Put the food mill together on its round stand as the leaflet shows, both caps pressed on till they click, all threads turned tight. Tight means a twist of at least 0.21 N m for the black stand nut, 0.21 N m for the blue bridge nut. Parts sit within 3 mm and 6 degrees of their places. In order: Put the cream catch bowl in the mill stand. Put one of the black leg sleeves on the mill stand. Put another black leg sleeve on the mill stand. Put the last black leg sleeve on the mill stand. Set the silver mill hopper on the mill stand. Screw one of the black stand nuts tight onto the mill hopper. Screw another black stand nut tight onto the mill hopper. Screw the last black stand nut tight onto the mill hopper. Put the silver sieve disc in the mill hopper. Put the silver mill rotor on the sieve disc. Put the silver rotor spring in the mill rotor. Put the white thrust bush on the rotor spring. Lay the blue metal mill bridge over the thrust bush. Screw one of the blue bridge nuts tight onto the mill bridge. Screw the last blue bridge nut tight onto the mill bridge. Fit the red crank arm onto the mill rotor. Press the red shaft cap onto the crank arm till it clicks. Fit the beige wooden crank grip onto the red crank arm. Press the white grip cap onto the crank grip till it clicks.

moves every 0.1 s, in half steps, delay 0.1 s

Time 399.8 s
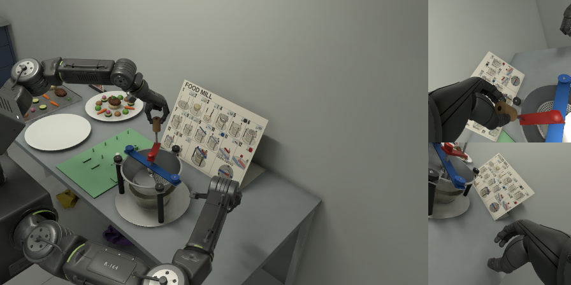C537 R519717454499600500527500596030t512518605i520560606m506560606r492534555l482533550e486681362 L463689528499600497405498468020t512479605i520447605m505446605r491464547l482465543e367654528

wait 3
R496496500
L494498501
hold
R496498500
hold
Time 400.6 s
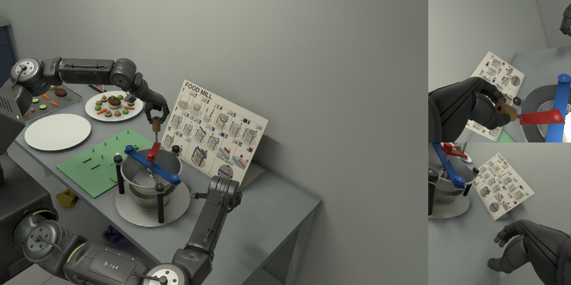C537 R519717454499600500527500596030t512518605i520560606m506560606r492534555l482533550e486681362 L463689528499600497405498468020t512479605i520447605m505446605r491464547l482465543e366654528

hold
L496502500
L496504500498500498500
hold
L496504498496500498500
L496502498
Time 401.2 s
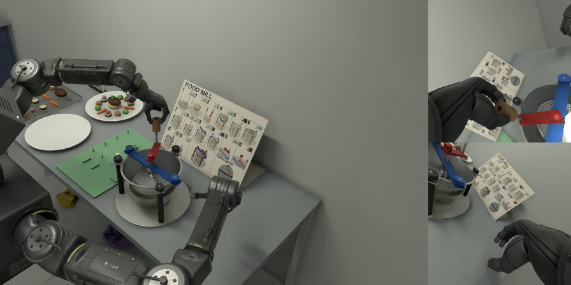C537 R519717454499600500527500596030t512518605i520560606m506560606r492534555l482533550e486681362 L463689528499600497405498468020t512479605i520447605m505446605r491464547l482465543e366655528

hold
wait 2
L496500500
L496502500500500498500
hold
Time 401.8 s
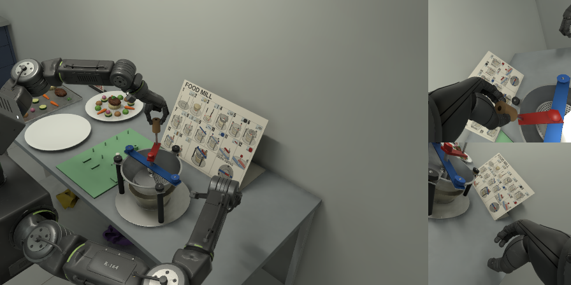C537 R519717454499600500527500596030t512518605i520560606m506560606r492534555l482533550e486681362 L463690528499600495405498468020t512479605i520447605m505446605r491464547l482465543e366655529

L498504498
hold
L498504498
L496502498
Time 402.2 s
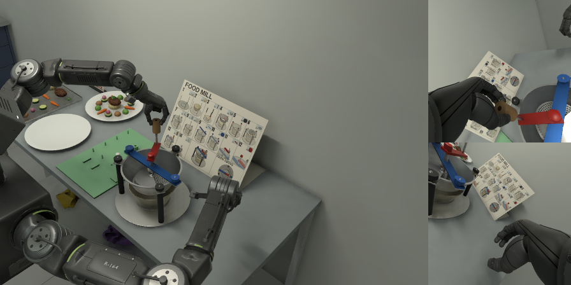C537 R519717454499600500527500596030t512518605i520560606m506560606r492534555l482533550e486681362 L463691528500600495405498468020t512479605i520447605m505446605r491464547l482465543e366655529

L496502498
R496498500 L496502500t501487496i500503499
L496502500
L496504500
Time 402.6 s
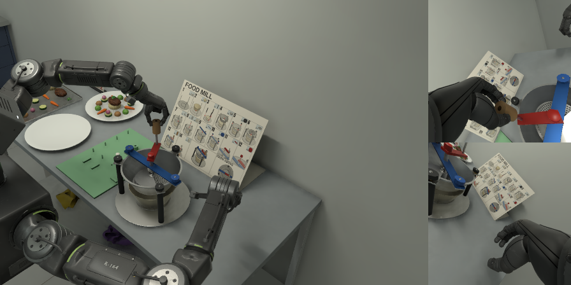C537 R519717454499600500527500596030t512518605i520560606m506560606r492534555l482533550e486681362 L463691528500600495405498468020t512478605i520447605m505446605r491464547l482465543e366656529

hold
L496504498
L496508498
L496512498
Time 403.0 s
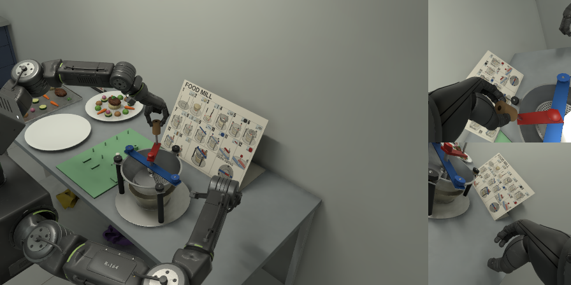C537 R519717454499600500527500596030t512518605i520560606m506560606r492534555l482533550e486681362 L463692528500600495405498468020t513478604i520447605m505446605r491464547l482465543e366656529

L496514498
L496514498
L496514498
L496514500e502502500
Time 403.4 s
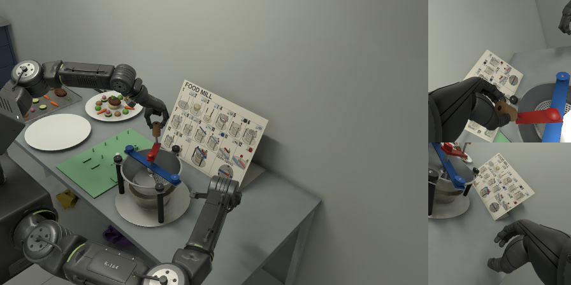C537 R519717454499600500527500596030t512518605i520560606m506560606r492534555l482533550e486681362 L463694527500600495405498468020t513478604i520447605m505446605r491464547l482465543e365657530

L496514500
L498514498
L498514498
L496514498
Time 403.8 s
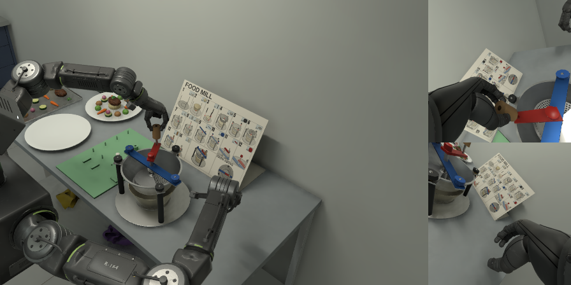C537 R519717454499600500527500596030t512518605i520560606m506560606r492534555l482533550e486681362 L463696527500600495405498468020t513478604i520447605m505446605r491464547l482465543e365657530

L496514498
L496514498
L496514500
L496514500
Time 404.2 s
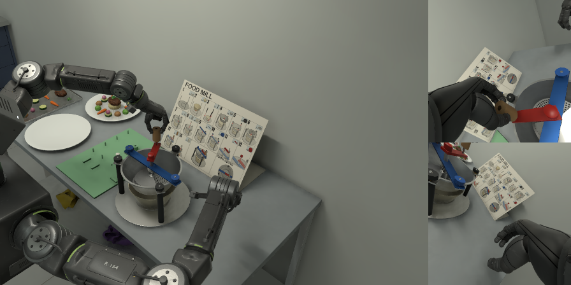C537 R519717454499600500527500596030t512518605i520560606m506560606r492534555l482533550e486681362 L463699527500600495405498468020t513478604i520447605m505446605r491464547l482465543e365658530

L496514500
L496514498
L496514498
L498514498
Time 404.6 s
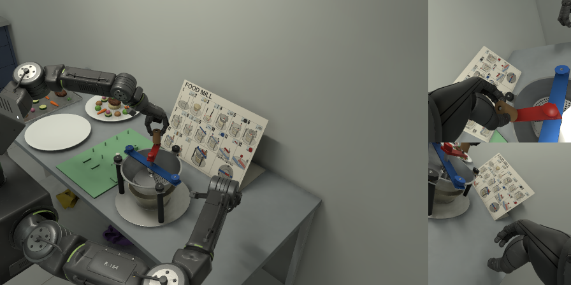C537 R519717454499600500527500596030t512518605i520560606m506560606r492534555l482533550e486681362 L463702527500600495405498468020t513478604i520447605m505446605r491464547l482465543e365659531

L498514498
L498510498
L496506498
hold
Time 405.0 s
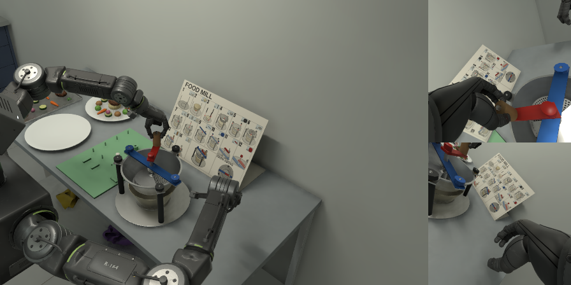C537 R519717454499600500527500596030t512518605i520560606m506560606r492534555l482533550e486681362 L463704527500600495405498468020t513478604i520447605m505446605r491464547l482465543e365660531

hold
hold
L500498500500504500500
L506498497500508500500
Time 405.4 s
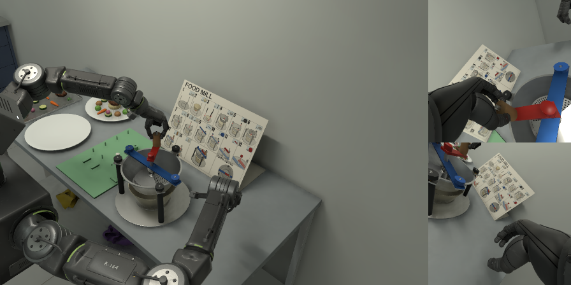C537 R519717454499600500527500596030t512518605i520560606m506560606r492534555l482533550e486681362 L463704527500600495405498468020t513478604i520447605m505446605r491464547l482465543e365660531

L515496494500514500500
L525496491500522500500
L534496484500532500500
L543498475502540500500
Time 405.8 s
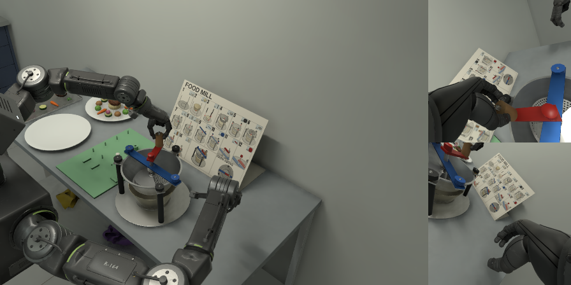C537 R519717454499600500527500596030t512518605i520560606m506560606r492534555l482533550e486681362 L467704526499600495402498478020t513478604i520447605m505446605r491464547l482465543e369662531

L546498465502546500500e556524480
L545498457502548500500
L539498449502550500500
L532498444502550500500
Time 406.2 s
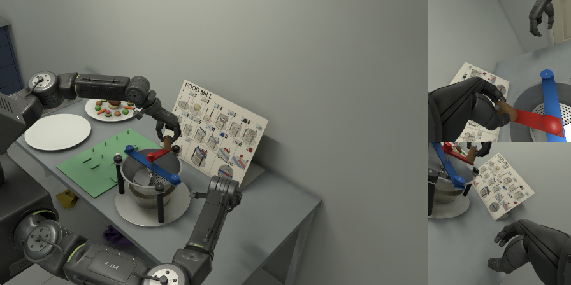C537 R519717454499600500527500596030t512518605i520560606m506560606r492534555l482533550e486681362 L474704520497600497400497504020t513478604i520447605m505446605r491464547l482465543e378666527

L523498439502552500500
L515498436502552498500
L505498433502552498500
L496498432502552498500
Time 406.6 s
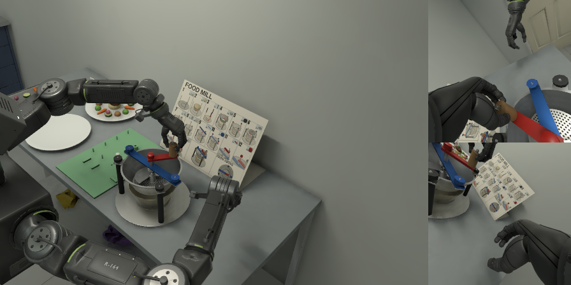C537 R519717454499600500527500596030t512518605i520560606m506560606r492534555l482533550e486681362 L478704510497600499405498532020t513478604i520447605m505445605r491464547l482465543e384670524

L486498433502552498500e523510487
L479498436502550498500
L473498443500546498500
L470498451500542498500
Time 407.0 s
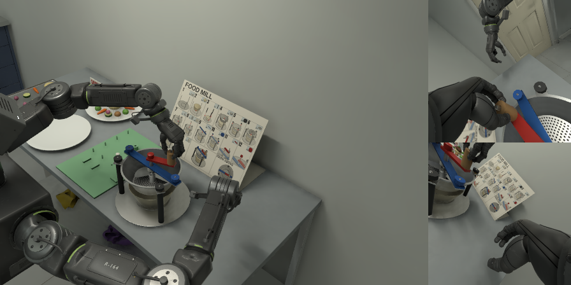C537 R519717454499600500527500596030t512518605i520560606m506560606r492534555l482533550e486681362 L476704500498600501418498557020t513478604i520447605m505445605r491464547l482465543e386671523

L470498463500534500500
L473498473500528500500
L478498480500520500500
L483500488500514500500
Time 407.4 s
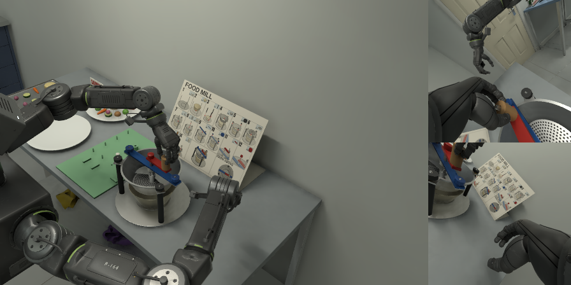C537 R519717454499600500527500596030t512518605i520560606m506560606r492534555l482533550e486681362 L472704495499600502429498571020t513478604i520447605m505445605r491464547l482465543e386673524

L489500493
hold
L498498500500498500500
L500500504500494500500
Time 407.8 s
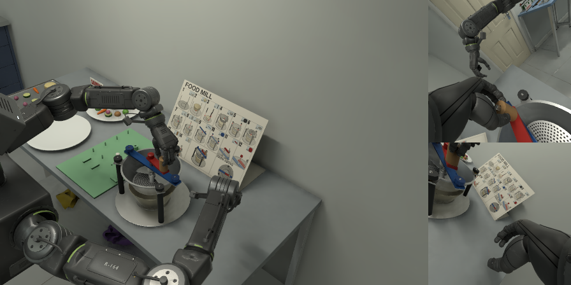C537 R519717454499600500527500596030t512518605i520560606m506560606r492534555l482533550e486681362 L471704494499600502431498573020t513478604i520447605m505445605r491464547l482465543e386673524

L505500509500490500500
L510502513500486500500
L510500513500486500500
L507500509500490500500
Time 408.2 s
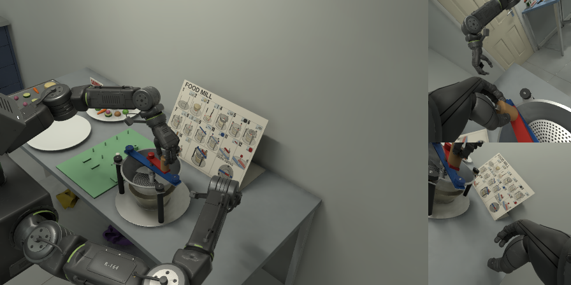C537 R519717454499600500527500596030t512518605i520560606m506560606r492534555l482533550e486681362 L473704495498600501427498568020t513478604i520447605m505445605r491464547l482465543e386673524

L503500506500494500500
hold
hold
hold
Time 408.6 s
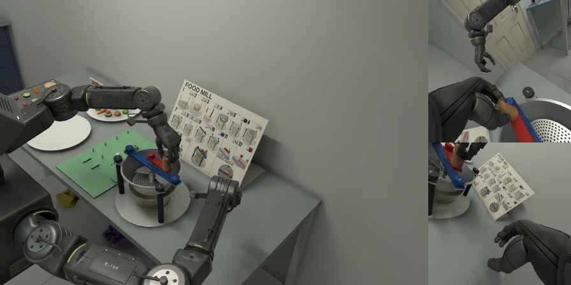C537 R519717454499600500527500596030t512518605i520560606m506560606r492534555l482533550e486681362 L474704496498600501425498566020t513478604i520447605m505445605r491464547l482465543e386673523

Lt500491498i499503499m500507497
Lt500497499i500501499m500502499
Lt500501500i500499500m500499500
Lt500501500i500498500m500499500
Lt500502500i500498500m500498500
Lt500502500i500497500m500498500
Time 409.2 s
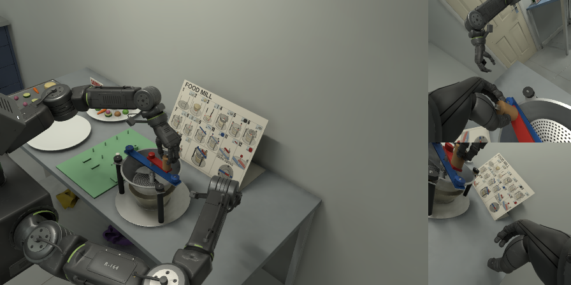C537 R519717454499600500527500596030t512518605i520560606m506560606r492534555l482533550e486681362 L474704496498600501425498566024t513480604i520445605m505443606r491464547l482465543e386673523

Lt500505500i500493500m500494500r500501501l500501501
Lt500506500i500491500m500492500r500501504l500500502
L496498498t500504500m500494500r500501503l500502504
Ll500501502
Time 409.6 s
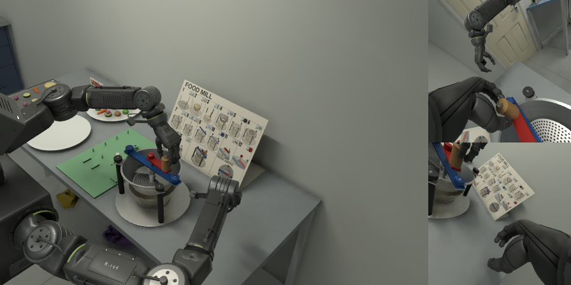C537 R519717454499600500527500596030t512518605i520560606m506560606r492534555l482533550e486681362 L474704496498600501425498566037t513485604i520437605m505436606r491465550l482466545e386673523

Lr500501504l501502503
Ll501501503
L496496500r500500504
L496486500r500500502
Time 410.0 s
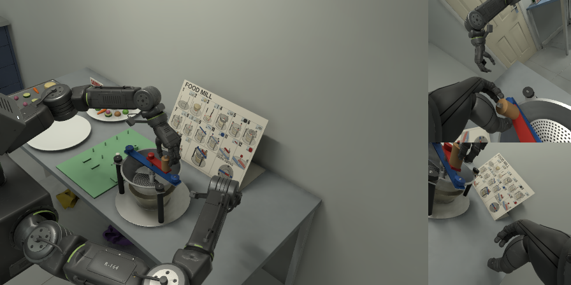C537 R519717454499600500527500596030t512518605i520560606m506560606r492534555l482533550e486681362 L474704496498600501425498566038t513486604i520435605m505436606r491466554l482468549e386673523

L494472503500498500500l500500501
L487452512500494500500
L473438525500490500500e479466506
L450440554500484498500e451468528
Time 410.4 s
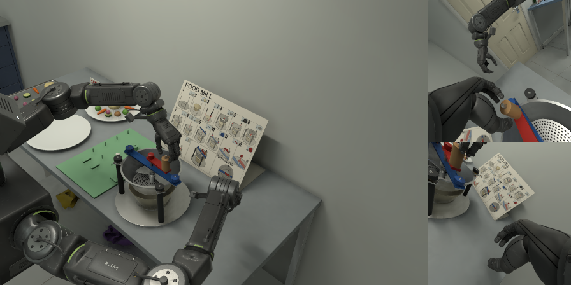C537 R519717454499600500527500596030t512518605i520560606m506560606r492534555l482533550e486681362 L473698498498600501424498565038t513486604i520435605m505436606r491466555l482468550e385670523

L427452583500480498500e423476545
L404478611500474498500e396494560
L390502629500470500500e380506562
L383526638500466500500e368520559
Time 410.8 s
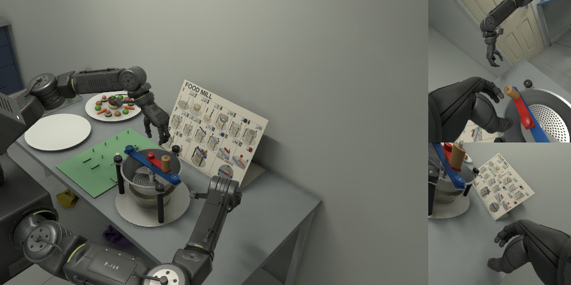C537 R519717454499600500527500596030t512518605i520560606m506560606r492534555l482533550e486681362 L460693513499600501416499554038t513486604i520435605m505436606r491466555l482468550e370667532

L383544638498462500500e369530551
L384560634498460500500e372540543
L386574630500460500500e377544532
L391588625500460500500e382548521
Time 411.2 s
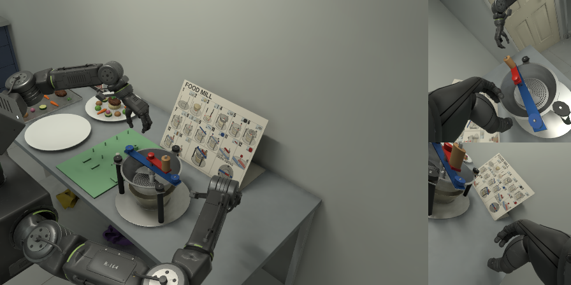C537 R519717454499600500527500596030t512518605i520560606m506560606r492534555l482533550e486681362 L442702535500600500406500535038t513486604i520435605m505436606r491466555l482468550e348673540

L395600621500462500500e391552512
L402614612500462500500e408550506
L411624603500462500500
L424634589500464500500
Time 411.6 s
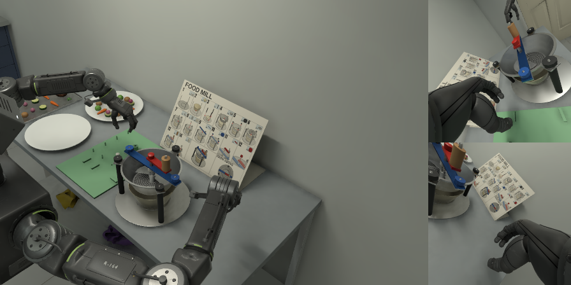C537 R519717454499600500527500596030t512518605i520560606m506560606r492534555l482533550e486681362 L426719554500600500401500514038t513486604i520435605m505436606r491466555l482468550e332681542

L436640574500468500500
L452634552502474500500
L466622534502478500500
L480598516502484500500
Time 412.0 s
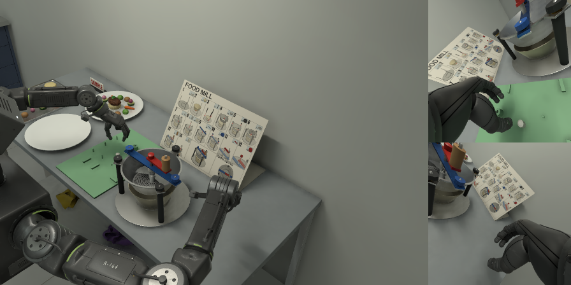C537 R519717454499600500527500596030t512518605i520560606m506560606r492534555l482533550e486681362 L418741564500600500400500498038t513486604i520435605m505435606r491466555l482468550e325690541

L489574507e502522500
L496548502500494500500
L498530500
L498518498
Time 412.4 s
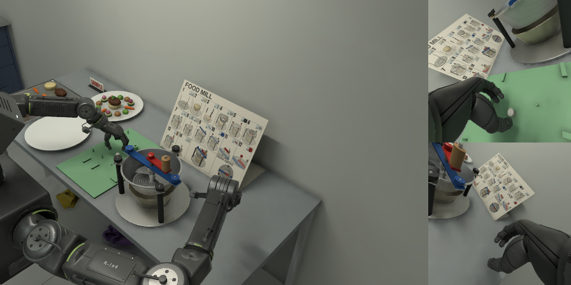C537 R519717454499600500527500596030t512518605i520560606m506560606r492534555l482533550e486680362 L417751565500600500400500493038t513486604i520435605m505435606r491466555l482468550e325693541

L498510498
hold
hold
hold
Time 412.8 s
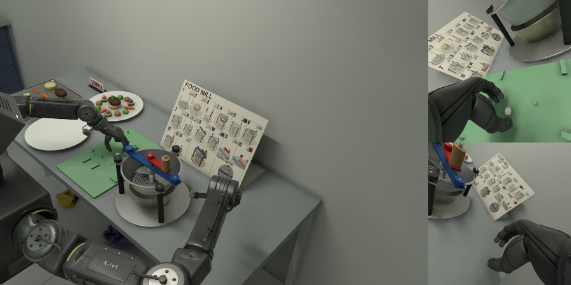C537 R519717454499600500527500596030t512518605i520560606m506560606r492534555l482533550e486680362 L417752565500600500400500493038t513486604i520435605m505436606r491466555l482468550e325693541

hold
hold
L500498498
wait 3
L500504500t500497500i500502500m500503500
L500512500t500495500i500504500m500505500
L500522500i500504500
L500530498502502502500t500498500i500501500m500502499
